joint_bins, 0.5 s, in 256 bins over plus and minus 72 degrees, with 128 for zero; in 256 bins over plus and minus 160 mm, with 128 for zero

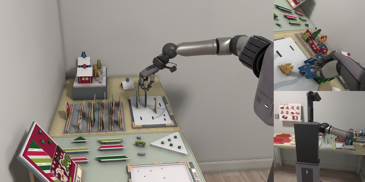R joints 114 113 59 103 -93 -45 -14, 383 -479 98, 4 -2 -100, 100 5 3, 0, tips 13 33 104, 20 45 105, 5 44 105, -8 36 48. Torso joints 788. Base. Camera 550 622 614, -10 -90 -43, -99 11 1

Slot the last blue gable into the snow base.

128 128 127 128 128 130 128 0 128 128 128 128 129 129 128 127 127 128 129 127 128 128 128 128
